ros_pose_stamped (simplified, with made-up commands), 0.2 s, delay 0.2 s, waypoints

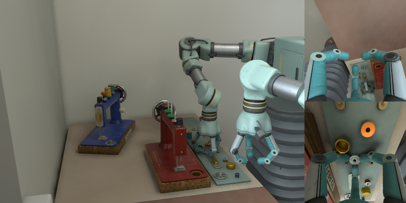R 369 -91 6, 0 0 -100, -89 45 0, 23, tips 0 -24 131, 17 10 131, -14 8 131. L 359 302 167, 0 0 -100, 95 30 0, 33, tips 0 24 133, 21 -12 132, -21 -12 132. Base. Camera 711 1112 600, -10 -95 -29, -99 11 -3
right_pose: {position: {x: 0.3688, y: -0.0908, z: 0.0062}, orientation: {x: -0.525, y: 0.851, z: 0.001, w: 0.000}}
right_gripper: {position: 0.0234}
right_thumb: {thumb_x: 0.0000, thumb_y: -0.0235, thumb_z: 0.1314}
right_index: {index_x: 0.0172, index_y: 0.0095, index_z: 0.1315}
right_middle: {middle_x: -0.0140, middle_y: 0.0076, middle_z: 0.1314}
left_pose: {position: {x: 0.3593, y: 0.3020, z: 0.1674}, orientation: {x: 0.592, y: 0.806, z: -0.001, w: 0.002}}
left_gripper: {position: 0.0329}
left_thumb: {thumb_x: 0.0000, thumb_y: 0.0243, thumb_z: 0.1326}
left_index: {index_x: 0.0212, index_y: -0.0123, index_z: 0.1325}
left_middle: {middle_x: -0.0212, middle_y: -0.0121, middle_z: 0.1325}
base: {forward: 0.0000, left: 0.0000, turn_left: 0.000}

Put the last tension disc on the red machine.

right_pose: {position: {x: 0.3798, y: -0.0820, z: 0.0562}, orientation: {x: -0.526, y: 0.850, z: -0.002, w: -0.001}}
right_gripper: {position: 0.0074}
right_thumb: {thumb_x: 0.0000, thumb_y: -0.0057, thumb_z: 0.1210}
right_index: {index_x: -0.0052, index_y: -0.0033, index_z: 0.1133}
right_middle: {middle_x: 0.0068, middle_y: -0.0030, middle_z: 0.1128}
left_pose: {position: {x: 0.3594, y: 0.3013, z: 0.1674}, orientation: {x: 0.592, y: 0.806, z: 0.001, w: 0.003}}
left_gripper: {position: 0.0332}
left_thumb: {thumb_x: 0.0000, thumb_y: 0.0244, thumb_z: 0.1327}
left_index: {index_x: 0.0207, index_y: -0.0122, index_z: 0.1319}
left_middle: {middle_x: -0.0226, middle_y: -0.0128, middle_z: 0.1322}
base: {forward: -0.0003, left: 0.0002, turn_left: 0.000}
